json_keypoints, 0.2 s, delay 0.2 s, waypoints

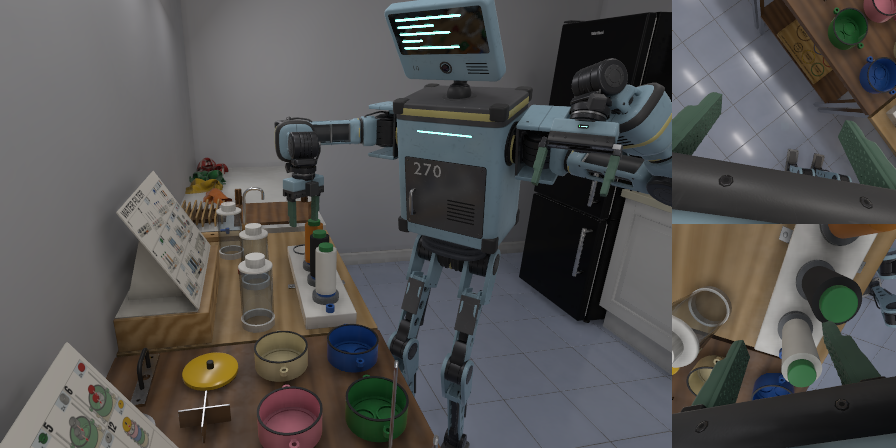R 462 -238 260, 0 0 -100, -99 12 0, 70. L 395 392 455, 44 -1 -90, 0 -100 1, 110. Base. Camera 1313 535 654, -75 -58 -33, -62 79 1
{"right": {"points": [461.7, -237.6, 379.7, 506.0, -243.2, 259.7, 417.2, -232.2, 259.8]}, "left": {"points": [342.5, 393.0, 563.0, 395.2, 326.9, 455.8, 395.6, 456.9, 454.7]}, "base": [0.0, 0.0, 0.000]}

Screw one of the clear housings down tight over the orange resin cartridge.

{"right": {"points": [560.3, -244.6, 365.1, 605.2, -240.3, 245.3, 516.2, -249.7, 245.0]}, "left": {"points": [341.6, 392.8, 562.9, 395.2, 326.8, 456.2, 395.7, 456.8, 455.2]}, "base": [0.5, -0.5, 0.000]}
